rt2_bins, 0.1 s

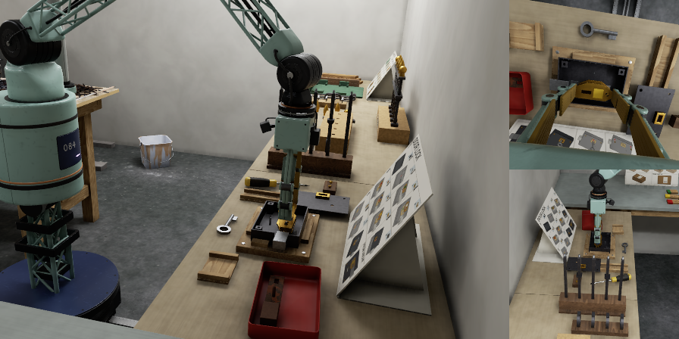R 934 -243 850, -1 1 -100, 0 100 1, 90. Base. Camera 1087 -1349 1362, -20 91 -35, 97 23 4

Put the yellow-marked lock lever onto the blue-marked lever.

0 128 128 126 128 128 128 141 128 128 128
